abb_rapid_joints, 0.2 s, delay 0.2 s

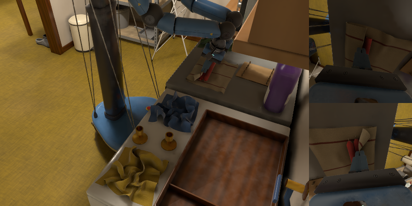R joints -16 27 62 5 -105 -78, 510 -72 899, -29 1 -96, -95 -9 29, 2. L joints -19 29 58 5 -104 -72, 512 49 899, -29 1 -96, 96 -1 -29, 2. Torso joints 796. Base. Camera 757 -1108 1610, -33 66 -67, 89 45 0
T_ROB_R: MoveAbsJ [-16.0,27.2,61.9,5.2,-105.3,-78.5], vmax, fine, tool0;
T_ROB_R: g_MoveTo 1.8;
T_ROB_L: MoveAbsJ [-18.6,29.3,58.4,5.2,-104.0,-71.5], vmax, fine, tool0;
T_ROB_L: g_MoveTo 1.7;
Set_torso [796.4];
Set_base [0.0,0.0,0.0];

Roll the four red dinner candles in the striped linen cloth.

T_ROB_R: MoveAbsJ [-14.9,36.6,43.3,6.5,-103.2,-88.0], vmax, fine, tool0;
T_ROB_R: g_MoveTo 2.9;
T_ROB_L: MoveAbsJ [-17.5,39.4,37.8,6.9,-100.8,-73.3], vmax, fine, tool0;
T_ROB_L: g_MoveTo 2.8;
Set_base [0.0,0.1,0.0];
